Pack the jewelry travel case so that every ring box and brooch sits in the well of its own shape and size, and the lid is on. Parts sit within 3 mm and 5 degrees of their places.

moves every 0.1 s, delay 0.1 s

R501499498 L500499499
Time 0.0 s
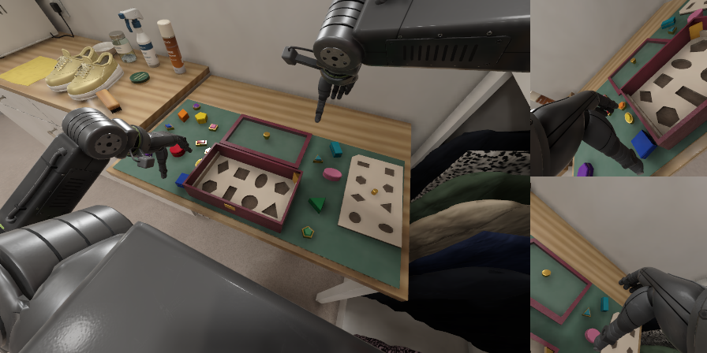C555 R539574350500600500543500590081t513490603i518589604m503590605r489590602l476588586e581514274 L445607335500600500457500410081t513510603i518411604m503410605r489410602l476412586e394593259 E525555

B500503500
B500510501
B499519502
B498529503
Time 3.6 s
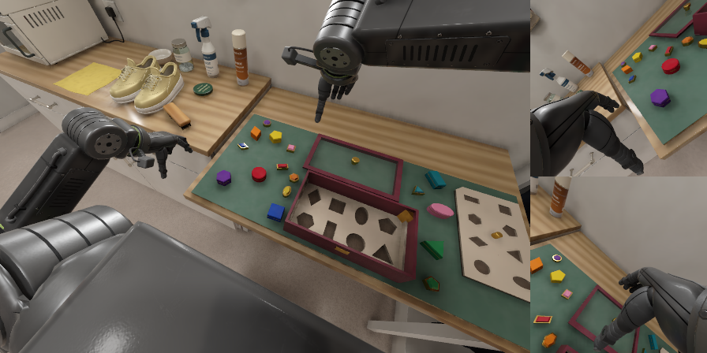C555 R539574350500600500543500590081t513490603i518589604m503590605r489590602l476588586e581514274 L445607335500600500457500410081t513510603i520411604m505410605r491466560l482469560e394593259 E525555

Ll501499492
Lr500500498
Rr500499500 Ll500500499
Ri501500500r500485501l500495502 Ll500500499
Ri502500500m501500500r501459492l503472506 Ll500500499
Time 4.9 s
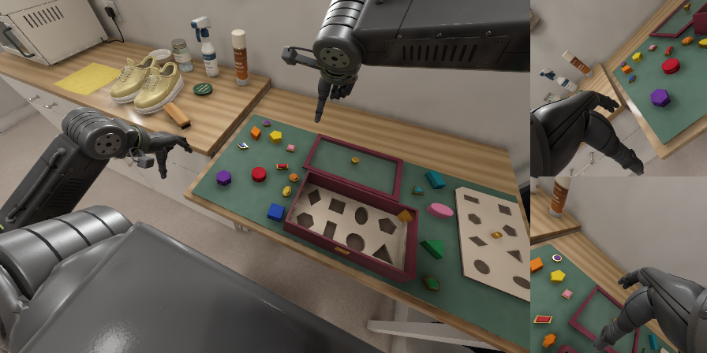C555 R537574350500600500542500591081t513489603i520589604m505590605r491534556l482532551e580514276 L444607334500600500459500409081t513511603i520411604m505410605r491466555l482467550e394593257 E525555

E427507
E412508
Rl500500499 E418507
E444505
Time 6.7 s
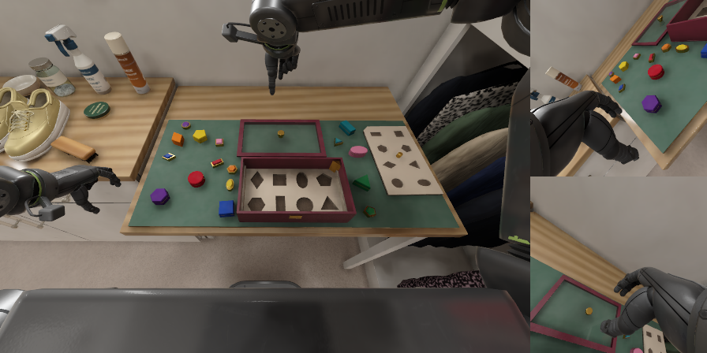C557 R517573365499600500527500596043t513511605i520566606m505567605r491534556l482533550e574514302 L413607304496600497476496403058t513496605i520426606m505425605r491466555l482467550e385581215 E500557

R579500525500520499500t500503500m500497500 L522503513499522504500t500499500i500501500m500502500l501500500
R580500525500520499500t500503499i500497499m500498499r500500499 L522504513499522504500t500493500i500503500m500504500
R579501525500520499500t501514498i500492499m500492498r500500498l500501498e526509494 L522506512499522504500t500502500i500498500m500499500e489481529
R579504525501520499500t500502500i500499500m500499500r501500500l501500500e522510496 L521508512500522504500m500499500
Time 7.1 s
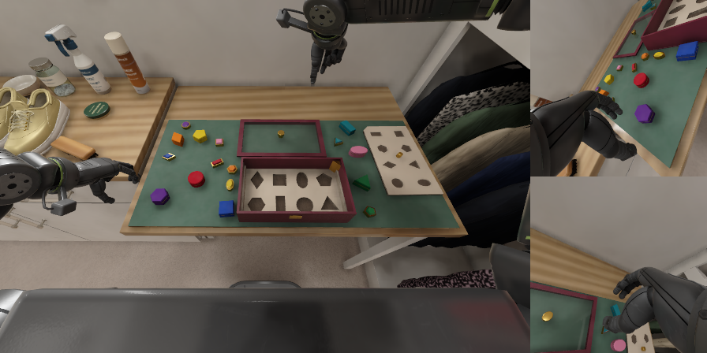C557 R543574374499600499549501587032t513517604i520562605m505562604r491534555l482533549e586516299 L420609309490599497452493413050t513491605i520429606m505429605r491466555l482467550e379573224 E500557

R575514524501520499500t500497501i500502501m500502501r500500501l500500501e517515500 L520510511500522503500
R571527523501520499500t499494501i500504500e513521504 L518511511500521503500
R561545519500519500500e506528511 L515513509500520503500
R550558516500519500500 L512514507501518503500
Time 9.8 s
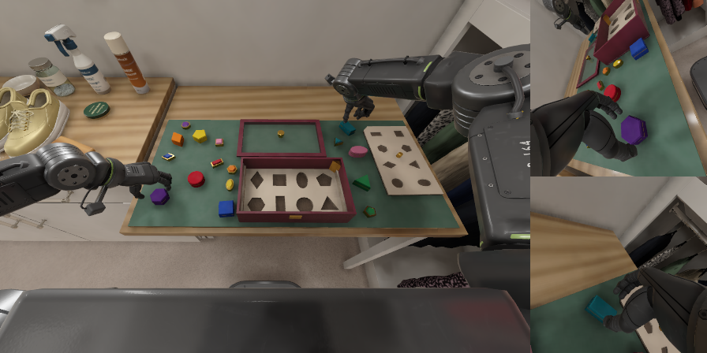C557 R579620385500600500588500547037t512515605i520564605m505564605r491534556l482533550e584545309 L429626315482598505416488447050t513492605i520429606m505430605r491466555l482467550e376553245 E500557

L501515498t500496500i500504500m500505500
L501508498t500496500i500504500m500505500
Li500505500m500505500
Lt500496500i500505500m500505500
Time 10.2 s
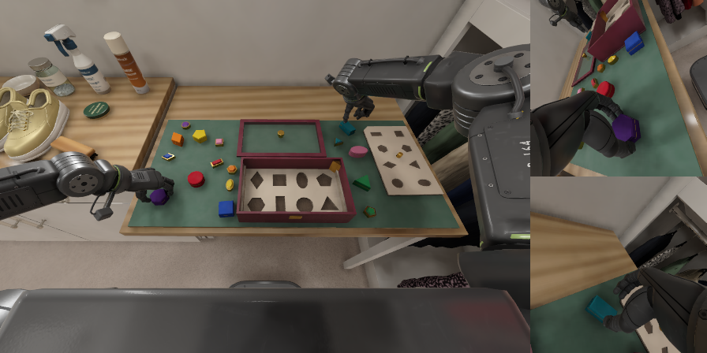C557 R579620385500600500588500547037t512515605i520564605m505564605r491534556l482533550e584545309 L429630314483598505416488447041t513488605i520435606m505435606r491466555l482467550e376551248 E500557

Lt500501500i500506500m500499500
Lt500498500i500501500m500501500
Lt500493499i500502499m500503499r500500499l500500499
Lt501487498i500504499m500506498r500500497l500500498
L500496499t501487498i500505499m500506498
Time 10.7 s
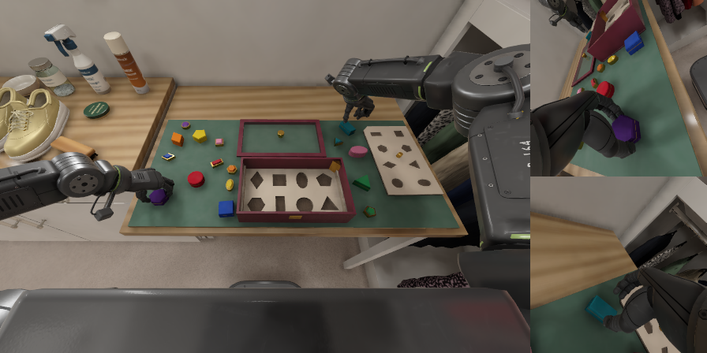C557 R579620385500600500588500547037t512515605i520564605m505564605r491534556l482533550e584545309 L429630314483598505416488447040t513488605i520436605m505436605r491466555l482467550e376551248 E500557

L501490499t501487498i499507499m500507498l501500498
L501480498r500500498l501499498
L501470495r500500498
L500465493r500500498l500500498
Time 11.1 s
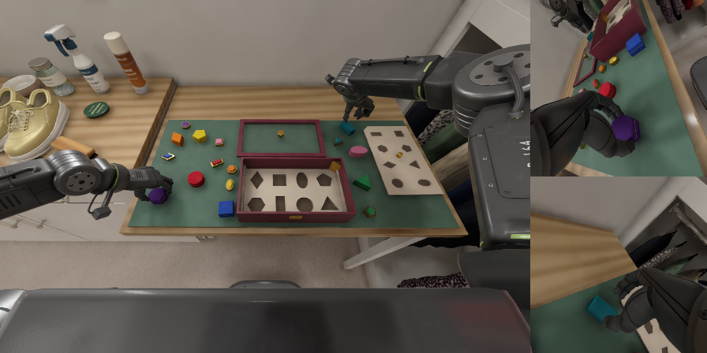C557 R579620385500600500588500547037t512515605i520564605m505564605r491534556l482533550e584545309 L429626314483598505416488447038t513487604i520436605m505436605r491466552l482466547e376555243 E500557

L500466491
L500474492r500500498l500500498
L500484495
hold
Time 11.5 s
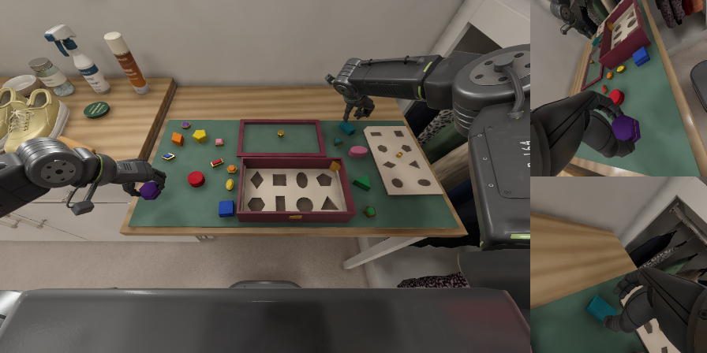C557 R579620385500600500588500547037t512515605i520564605m505564605r491534556l482533550e584545309 L429616312483598506416489447038t513487604i519436605m505436605r492466549l482466545e376562237 E500557

L501498498r500499499l500499499
L501499498
hold
hold
Lm500507499r500499499l500499499
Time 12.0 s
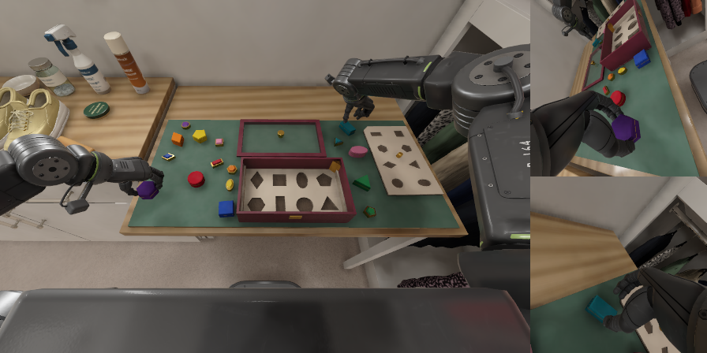C557 R579620385500600500588500547037t512515605i520564605m505564605r491534556l482533550e584545309 L429615312483598505416488447038t513487604i519436605m505436605r492465548l482465544e376562237 E500557

Le501508500
Le503520498
Le506532497
Le509540497
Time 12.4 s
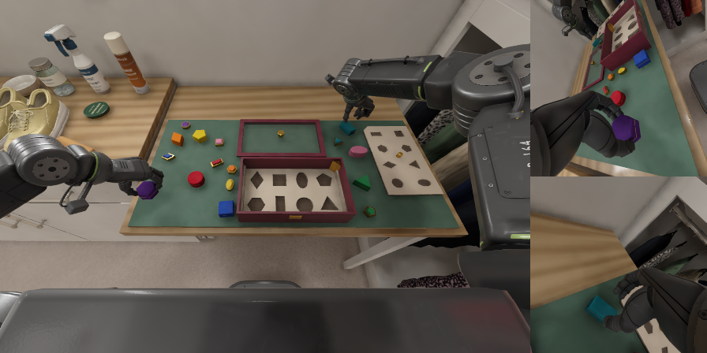C557 R579620385500600500588500547037t512515605i520564605m505564605r491534556l482533550e584545309 L429615312483598505416488447038t513487604i519436605m505437606r492465547l481464543e377568236 E500557

Le512541499
hold
hold
hold
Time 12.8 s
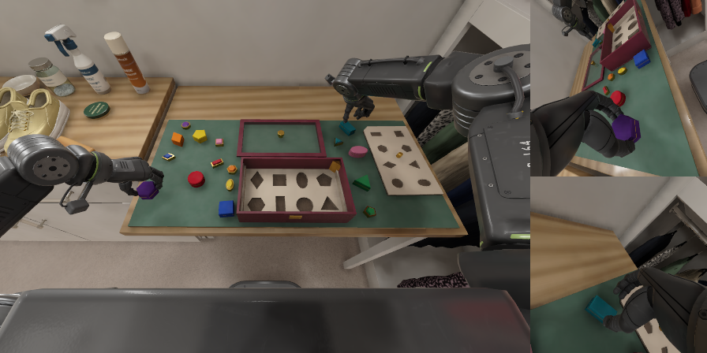C557 R579620385500600500588500547037t512515605i520564605m505564605r491534556l482533550e584545309 L429615312483598505416488447038t513487604i519436605m505437606r492465547l481464543e380579235 E500557

hold
L506489502500496501500e495487509
L513480507500492500500e493476520
L523479512501489500500
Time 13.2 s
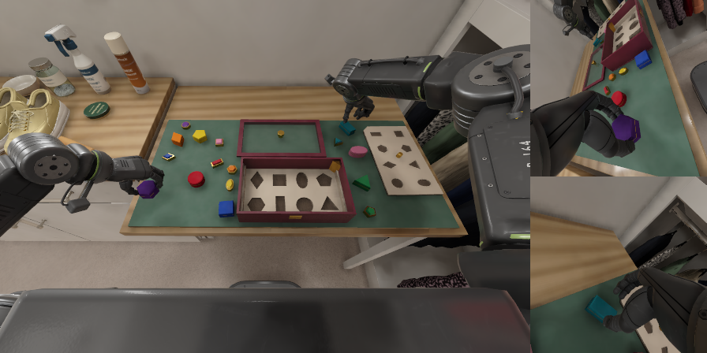C557 R579620385500600500588500547037t512515605i520564605m505564605r491534556l482533550e584545309 L431612313482598504418488444038t513487604i519436605m505437606r492465547l481464543e379576238 E500557

L529485516501487500500
L534489518500485500500
L539491519500484499500e521535549
L547493520501482499500e524525557
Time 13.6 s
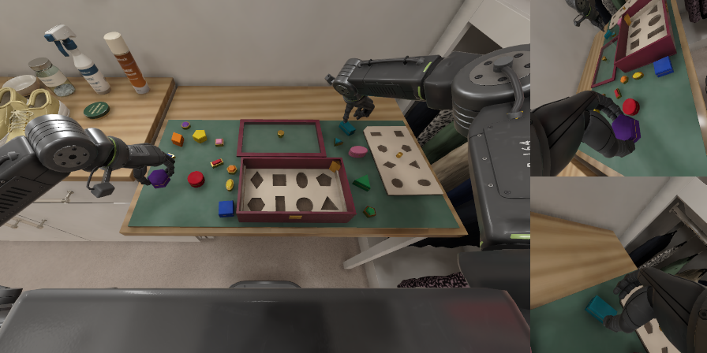C557 R579620385500600500588500547037t512515605i520564605m505564605r491534556l482533550e584545309 L441608319482598501429487431038t513487604i519436605m505437606r492465547l481464543e381578251 E500557

L555495519501480500500e521499565
L559496515501478500500e520473570
L560496507501477500500e521450572
L559497500501476499500e529433572
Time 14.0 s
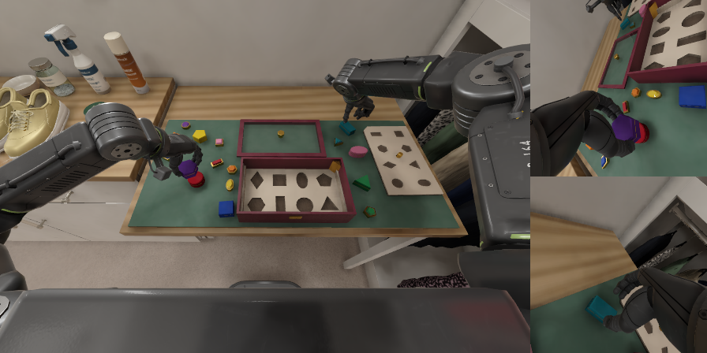C557 R579621385500600500588500547037t512515605i520564605m505564605r491534556l482533550e584545309 L460607324482598497448487416038t513487604i519436605m505437606r492465547l481464543e389574274 E500557

Re499502500 L562499489501475499500e545418574
L566500478500473499500e572402575
L568502469500471501500e599399569
L566505462500470502500e619407552
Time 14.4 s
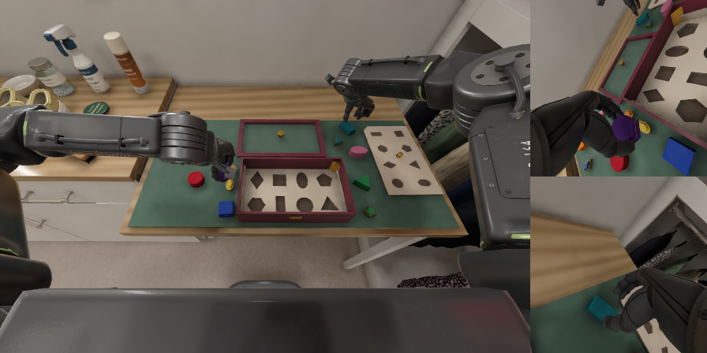C558 R579620385500600500588500547037t512515605i520564605m505564605r491534556l482533550e585545309 L484608318485598491475488404038t513487604i519436605m505437606r492465547l481464543e410545300 E500557

L554516464501473502500e617433532
L536532473501481501500e597462516
L518541484501489500500e567489509
L506541493e540508507
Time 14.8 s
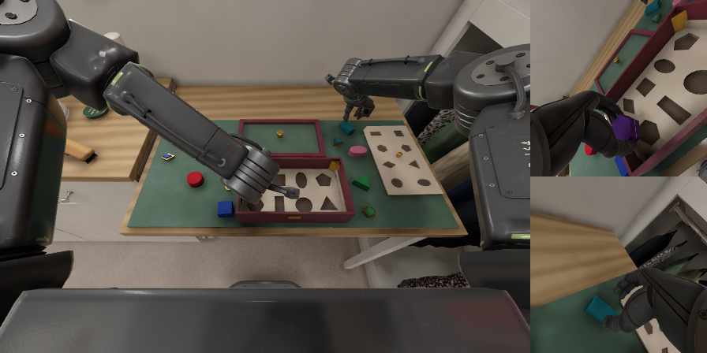C557 R578620385500600500588500547037t512515605i520564605m505564605r491534556l482533550e584545309 L497616309485598489500489401038t513487604i519436605m505437606r492465547l481464543e443528309 E500557

L501531497e519515506
L499519498e508513504
L500509498e503507502
L500503498
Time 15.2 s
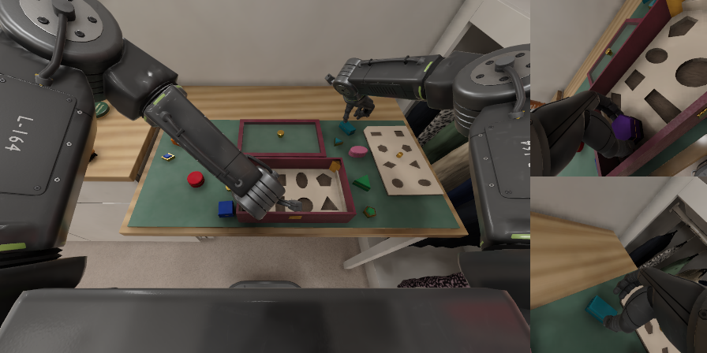C558 R579620385500600500588500547037t512515605i520564605m505564605r491534556l482533550e584545308 L498625308486598489501489401038t513487604i519436605m505437606r492465547l481464543e450532310 E500557

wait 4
R499499499
L498500499
hold
hold
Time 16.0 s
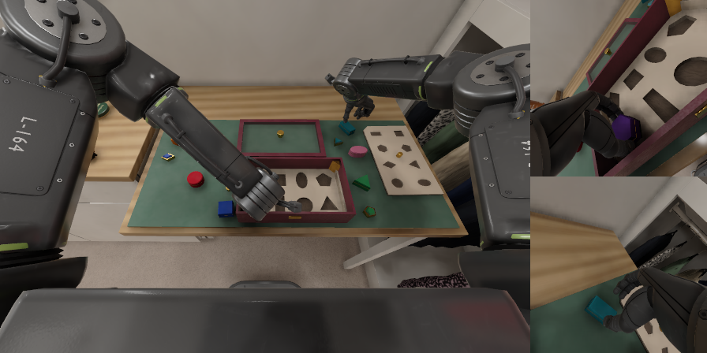C557 R579620385500600500588500547037t512515605i520564605m505564605r491534556l482533550e584545309 L498625308486598489501489401038t513487604i519436605m505437606r492465547l481464543e449532310 E500557

hold
hold
R500508499 L499501500501501500500
R500518499t500505500i500498501m500497500 L499502500501502499500
R500523499t500507500i500496501m500495500 L499503500
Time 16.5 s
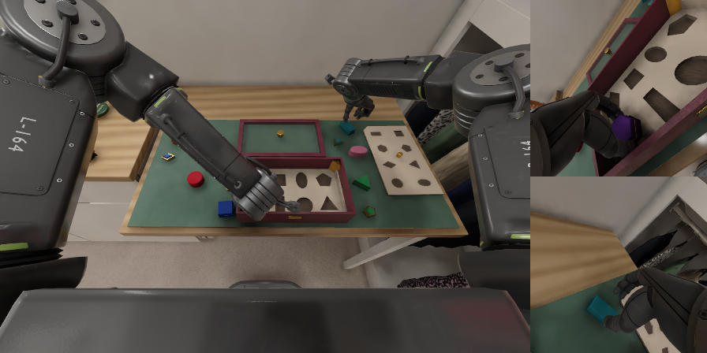C557 R579622385500600500588500547037t512515605i520564605m505564605r491534556l482533550e584547309 L498625309486598489500489401038t513487604i519436605m505437606r492465547l481464543e449532311 E500557

R499522499t500507500i500495500m500495500 L499504500
R499515498t500505500i500493500m500495500 L500505499
R499508498t500505500i500493500m500495500 L500504499
Rt500499500i500494500m500495500
